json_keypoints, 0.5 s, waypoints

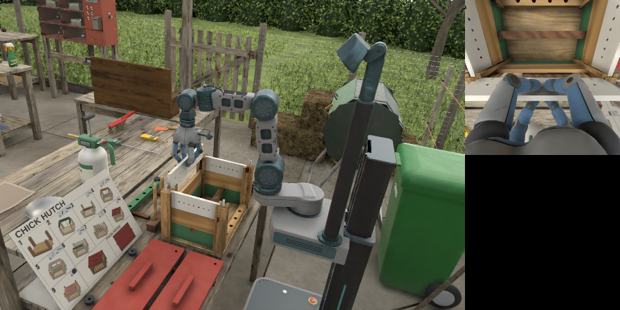R 548 113 272, 0 0 -100, 71 71 0, 15, tips 0 -18 155, 18 0 156, 0 17 156, -16 0 156. Base. Camera 4 1245 950, 26 -85 -45, -94 -33 8
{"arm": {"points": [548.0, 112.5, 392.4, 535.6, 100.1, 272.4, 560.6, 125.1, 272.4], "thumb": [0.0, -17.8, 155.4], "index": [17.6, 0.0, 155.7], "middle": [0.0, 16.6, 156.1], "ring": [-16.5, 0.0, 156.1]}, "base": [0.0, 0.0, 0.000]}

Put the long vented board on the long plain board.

{"arm": {"points": [548.2, 112.9, 339.7, 541.1, 105.7, 219.7, 555.6, 120.2, 219.7], "thumb": [0.0, 2.3, 143.5], "index": [-16.4, 0.0, 131.8], "middle": [0.0, -17.4, 131.2], "ring": [17.5, 0.0, 131.2]}, "base": [0.1, 0.0, 0.000]}
